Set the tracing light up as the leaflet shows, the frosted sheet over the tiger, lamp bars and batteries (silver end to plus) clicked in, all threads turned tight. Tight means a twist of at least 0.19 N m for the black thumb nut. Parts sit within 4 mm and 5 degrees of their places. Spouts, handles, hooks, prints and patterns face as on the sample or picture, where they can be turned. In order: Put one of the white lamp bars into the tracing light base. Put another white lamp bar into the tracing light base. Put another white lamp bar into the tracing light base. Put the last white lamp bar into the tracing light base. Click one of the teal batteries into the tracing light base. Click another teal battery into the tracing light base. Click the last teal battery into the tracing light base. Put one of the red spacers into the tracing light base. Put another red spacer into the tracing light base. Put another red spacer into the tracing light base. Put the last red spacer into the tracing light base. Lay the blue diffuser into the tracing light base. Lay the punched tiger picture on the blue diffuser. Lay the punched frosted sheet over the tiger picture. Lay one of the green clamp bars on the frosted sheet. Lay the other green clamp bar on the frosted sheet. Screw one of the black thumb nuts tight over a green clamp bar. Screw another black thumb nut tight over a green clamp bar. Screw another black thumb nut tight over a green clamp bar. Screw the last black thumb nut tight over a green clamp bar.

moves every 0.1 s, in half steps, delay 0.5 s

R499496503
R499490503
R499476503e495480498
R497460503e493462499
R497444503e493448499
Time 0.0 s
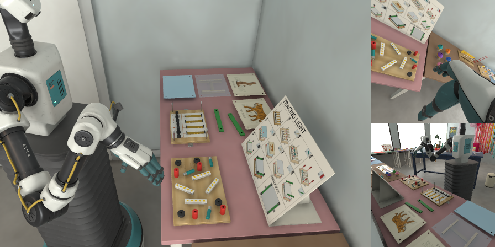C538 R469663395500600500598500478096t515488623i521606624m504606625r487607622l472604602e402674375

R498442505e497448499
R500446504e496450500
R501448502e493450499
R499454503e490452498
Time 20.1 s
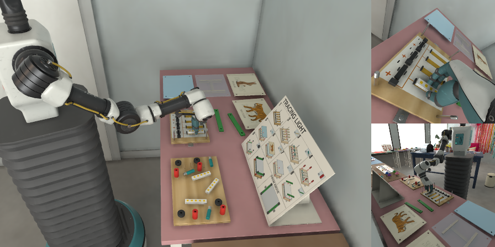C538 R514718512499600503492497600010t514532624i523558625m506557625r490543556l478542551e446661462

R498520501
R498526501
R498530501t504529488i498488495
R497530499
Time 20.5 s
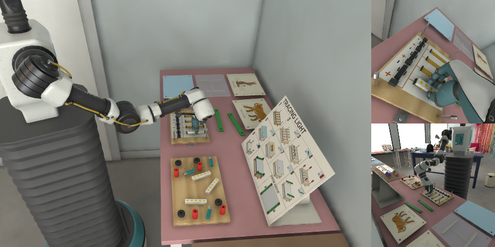C538 R514718512499600502493498600010t514532624i523558625m506557625r490543556l478542551e446661462

hold
R497524499
R497514499
R497506499
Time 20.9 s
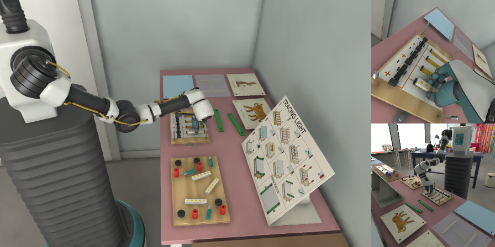C538 R515719512500600503493497600010t514532624i523557625m506557624r490543556l478542551e446660462

R497502499
R498502501
R498502501
hold
hold
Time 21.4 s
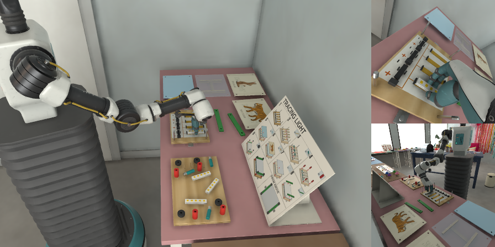C538 R515719512500600503493497600010t515532624i524557625m506557624r490543556l478542551e446660462

R498498501
R498494501
R498494501
hold
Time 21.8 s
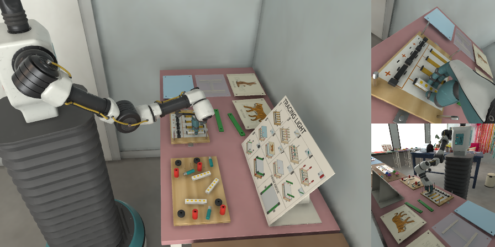C538 R515719512499600502493498600010t515532624i524558625m506557624r490543556l478542551e446661462

hold
Rt501515495i499493498m500493497
R498496501t501500500i500499500m500499500
Rt500498500i500502500m500502500
R498494501t500496500i500504500m500504500
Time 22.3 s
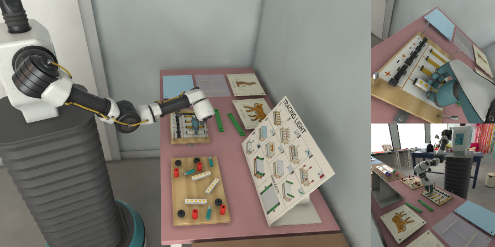C538 R514718512499600502493498600010t515532624i524558625m506557625r490543556l478542551e446661462

R497476497t500494500i500508500m500509500r500499502l500499501
R496456491i500508500m500508500r500498506l501498505
R495446467t500498500i500505500r500498506l500499503
R495450441500502500500r500497504l501498505
R496466411t500501500r500500504l501499504
R496482391500502500500
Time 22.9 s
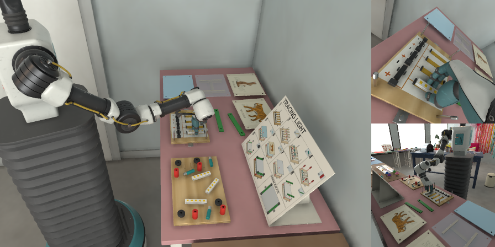C538 R515717512499600502493498600019t515528625i524562625m506562625r490543556l478542551e446661462

R495494383500502500500r500501503l500500502
R494496381500504500500r500500502l500500502
R494498381
R496498380
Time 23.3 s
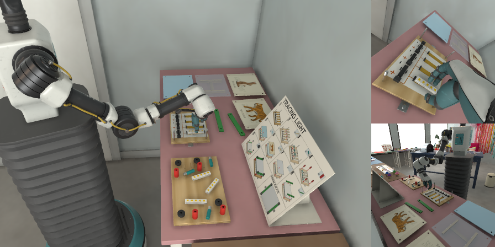C538 R514708501500600503494497600027t515526625i524567625m506568625r490539562l479539557e444666454

R495498383501502502500
R494498381500504500500
R495498379500504500500
R496498380
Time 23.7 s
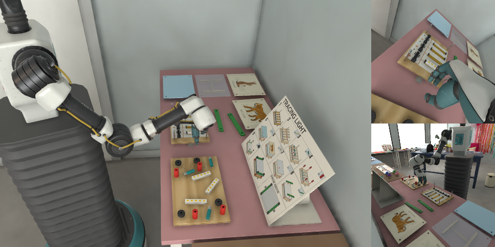C538 R514708478500600503496497600026t515526625i524567625m506568625r490540566l479539560e442671435

R496498380500502500500
R494498381500502500500
R495496383500504500500
R496498385
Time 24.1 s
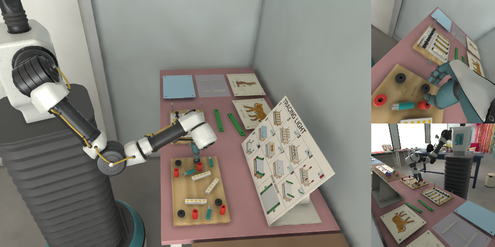C538 R513708454500600503498497600026t515526625i524567625m506568625r490540566l479539560e440669412

R495502398
R495510415500502500500
R497522445
R497532471
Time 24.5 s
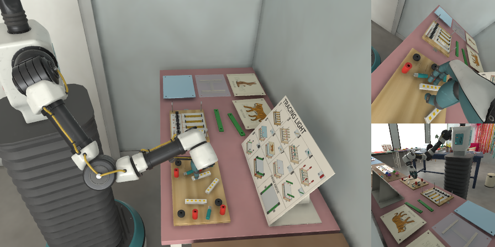C538 R512708431500600503500497600026t515526625i524567625m506568625r490540566l479539560e438661392

R499524492
hold
hold
hold
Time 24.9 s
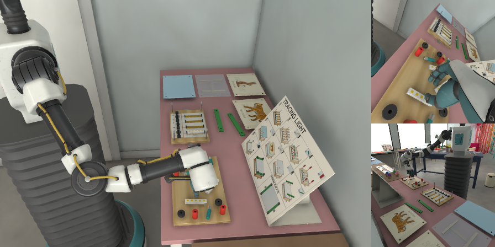C538 R512710413500600503501497600026t515526625i524567625m506568625r490540566l479539560e436654383

hold
hold
hold
R496496502
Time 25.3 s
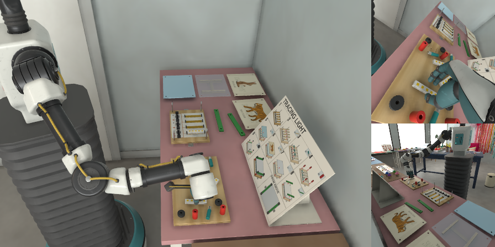C538 R512714412500600503501497600026t515526625i524567625m506568625r490540566l479539560e437655384

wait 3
R499500503
R502506504
R502516504
R499524503
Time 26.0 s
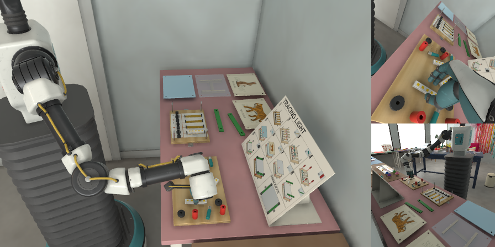C538 R512714412500600503501497600026t515526625i524567625m506568625r490540566l479539560e436655384

R498522501497500499500
R499512503
R498502501
hold
hold
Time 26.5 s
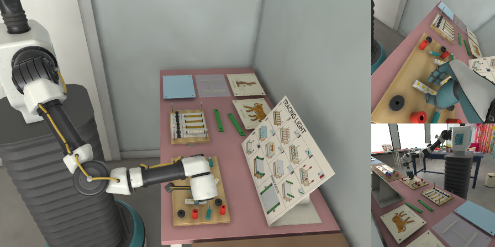C538 R512717412500600503501497600026t515526625i524567625m506568625r490540566l479539560e437656386

hold
Rt500506500i500495500m501496500
hold
Ri500495500m500495500
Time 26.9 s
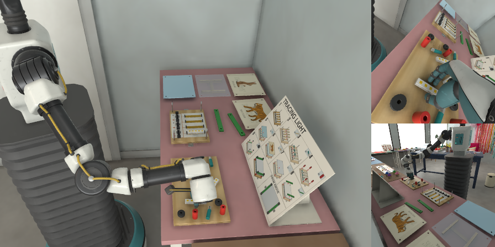C538 R512719412500600502501498600026t515526625i524567625m506568625r490540566l479539560e437657387

Rt500507499i500495500m500495500
Ri500495500m500495500
Rt500506500i500495500m500495500
Rt501502500i499499500m500499500
Rt501512496i499495498m499496498r500500499l500500499
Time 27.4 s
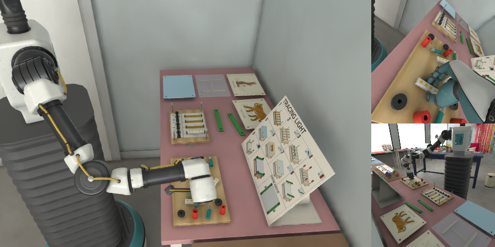C538 R512719412500600502501498600018t515530625i524563625m507564625r490540566l479539560e437657387

Rt503523491i498490496m499491495r500500497l500500497
Rt504529487i498486494m499488493l501500497
R499498503r500500497
Ri497486494m499487494r500500497l501501498
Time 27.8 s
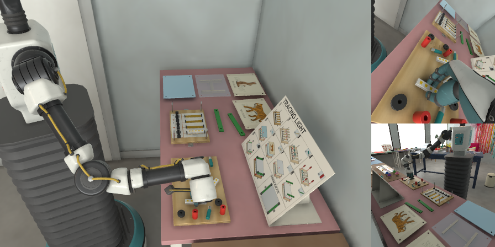C538 R512719412500600502501498600013t515531625i524559626m507560626r490540566l479539560e437657387

Rt503527489l500500498
Rr500500497l500500498
Rm500487494r500500497l500500498
hold
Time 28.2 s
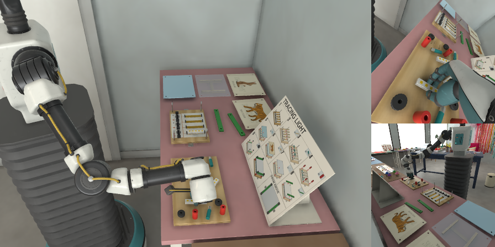C538 R512719412500600502501498600010t515534624i525559625m506559625r490540563l479539557e437657387

R499486503r500501498l500501498
R499470503
R499448509
R498432522r499501498l500501498
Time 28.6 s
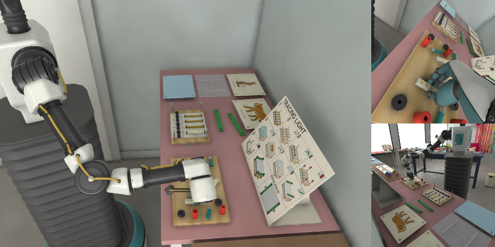C538 R512719412500600502501498600010t514534624i524559625m505559625r490540560l479540554e437657387

R497434551
R498450583
R499472608501498502500r500502499
R500492621
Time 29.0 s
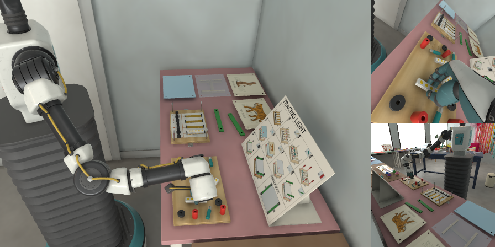C538 R512716412500600502501498600010t514534624i524559625m506559625r491541558l479541553e437656386

R501504627500498500500
R500510626500498500500
R501508623
R500508621500496500500
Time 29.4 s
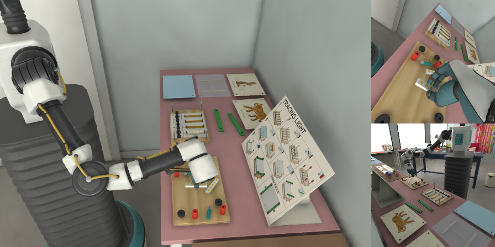C538 R512705426500600502501498600010t514534624i524559625m506559625r490542556l478542551e437658388

R499508624
R499508624
R500510626499498498500
R500508626
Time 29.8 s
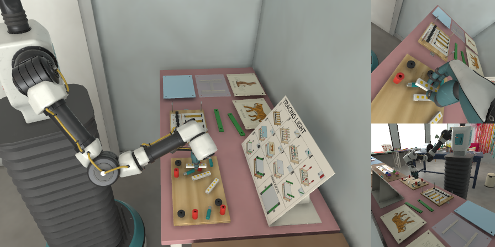C538 R513707451499600502499498600010t514534624i524559625m506559625r490543556l478542551e440668409

R499508624501496497500
R498508622
R498508622
R498508620500498500500
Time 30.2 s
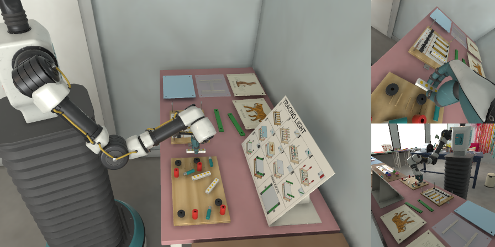C538 R513709475499600502498498600010t514534624i524559625m506559625r490543556l478542551e441671432

R498506611
R497506598499498498500
R498508579
R499512555
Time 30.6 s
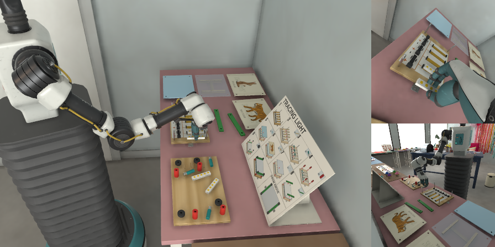C538 R514711496500600503496497600010t514534624i524559625m506559625r490543556l478542551e442669448

R500512530
R497506514
hold
hold
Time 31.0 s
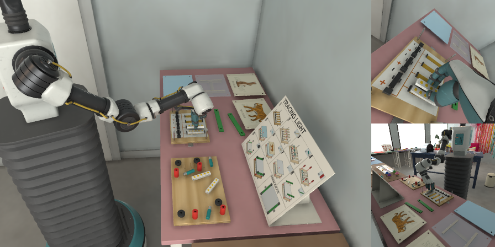C538 R514714519500600502494498600010t514534624i524559625m506559625r490543556l478542551e445659466

hold
R496496500501500493500t502527489
R495496498502500488500
R493500499502500488500
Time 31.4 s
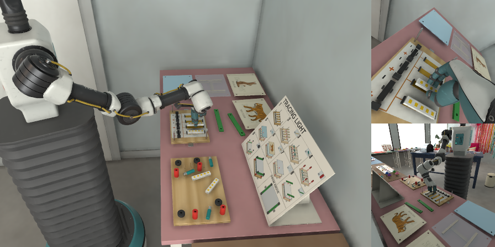C538 R514716523500600502494498600010t514534624i524559625m506559625r490543556l478542551e446657469

R496504500501500491500
R494506500
R494506500500500500500
R496504502499500507500
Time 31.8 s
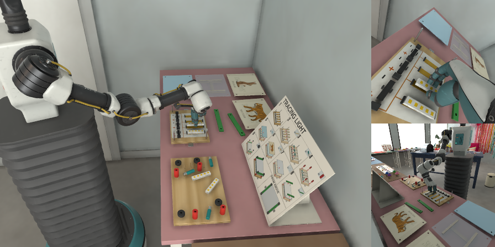C538 R514716523503600503494497600010t514534624i524559625m506559625r490543556l478542551e445657469

R500504500499500513500
R503498501500500511500
R500498500
hold
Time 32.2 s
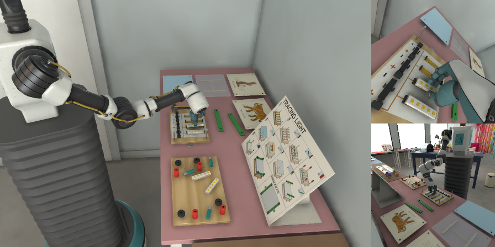C538 R513717522507600503494497600010t514534624i524558625m506559625r490543556l478542551e442661468

hold
hold
R498500501498502501500
R498506501
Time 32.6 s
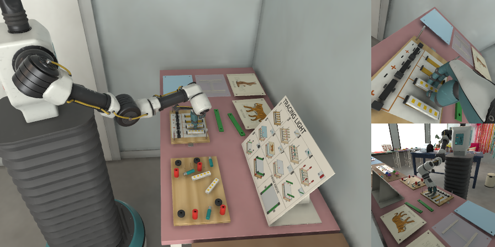C538 R514718522501600503494497600010t514534624i524558625m506559625r490543556l478542551e445658468

R498514501
R497520499
R497526499500500500500
R497528499
R497530499t504528488
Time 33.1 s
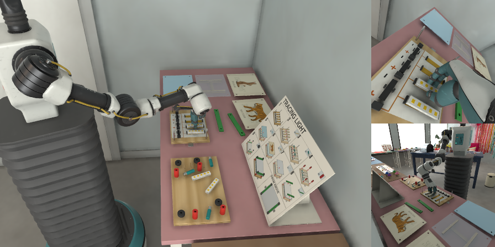C538 R514718522501600503495497600010t514534624i524558625m506559625r490543556l478542551e445657468

hold
R497524499
R497514499
R497506499
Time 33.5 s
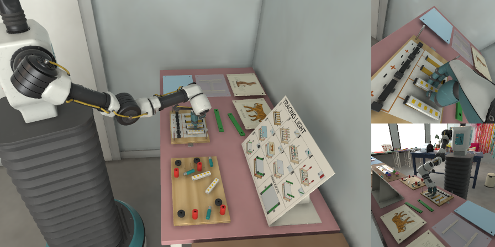C538 R514719522501600503495497600010t514534624i524558625m506559624r490543556l478542551e446656469

R497502499
R497500499
hold
hold
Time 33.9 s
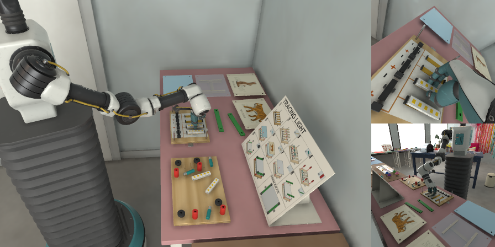C538 R514719522501600503495497600010t514533624i524558625m506559624r490543556l478542551e446656469

R497496499
R497494499
R498494501
hold
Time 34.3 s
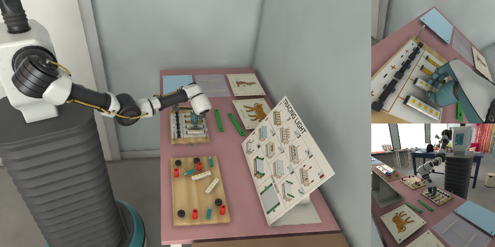C538 R514719522501600503495497600010t514533624i524558625m506559624r490543556l478542551e446657468

hold
Rt502515496i499493498m500493498
R498496501t501500500i500499500m500499500
Rt500498500i500502500m500502500
R497494499t500496499i500504499m500504499
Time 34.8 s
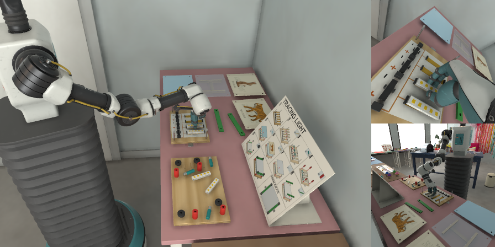C538 R514719522500600503495497600010t514534624i524558625m506559625r490543556l478542551e445658468

R497476499t500494500i500507500m500507500r500499502l500499501
R497452497500502500500i500507500m500506500r500496503l501497503
R499432487500510500500i500504501r500499505l500498505
R500428474500520500500t501499500r500499504
R504444457500530500500r500500507l500500503
R504462446500536500500r500499505l500501503
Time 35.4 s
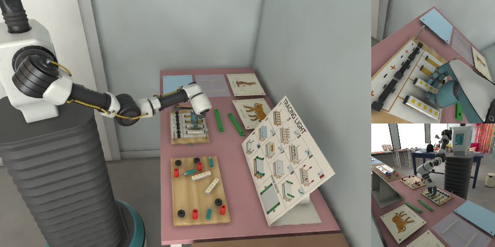C538 R514718522501600503495497600017t514530624i524562625m506562625r490543556l478542551e445658468

R505482439498542501500r500500504
R506490441500542500500l501500502
R507496443500542500500r500500501
R507498443500542500500
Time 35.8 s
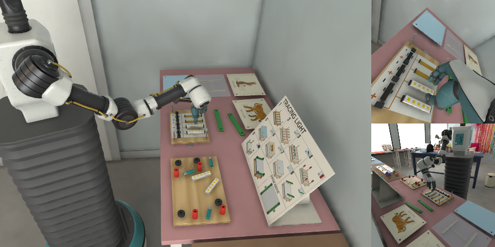C538 R514706519501600503504497600026t515526624i524567626m506567625r490541561l478539555e442661467

R506498446500542500500l500500501
R506498446500540500500
R506498446500540500500
R506498446498542501500
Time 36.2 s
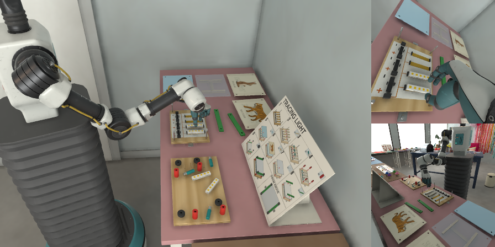C538 R516703506502600503534497594026t515526624i524567626m506568625r490540566l479539559e435670459

R505498448498542501500
R504498451500542500500
R502498452500542500500
R502498452499542498500
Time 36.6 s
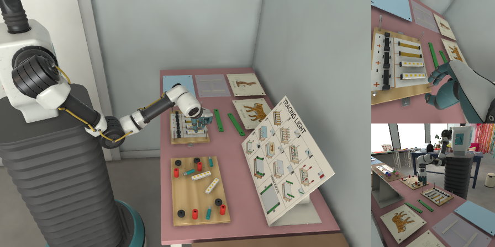C538 R518703495502600502559497581026t515526624i524567626m506568625r490540566l479539559e430675453

R502496452499542498500
R500500452498542501500
R501496456500540500500
R500498459500540500500
